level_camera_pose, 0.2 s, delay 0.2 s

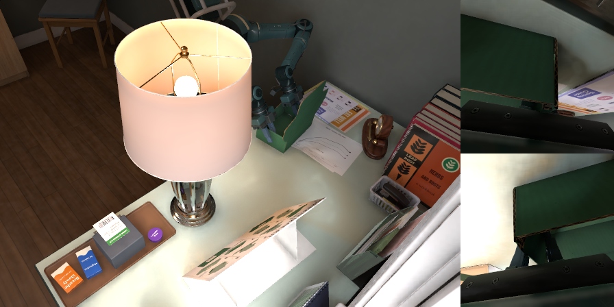R 227 1092 1059, 46 82 -34, 63 -3 78, 27. L 365 1109 1223, 44 83 -35, 64 -1 77, 9. Base. Camera 1136, 3 75 66, 100 -5 0
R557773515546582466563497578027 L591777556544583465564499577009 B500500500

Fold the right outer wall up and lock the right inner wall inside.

R556778514544582464564500577008 L591780556544582465564499577004
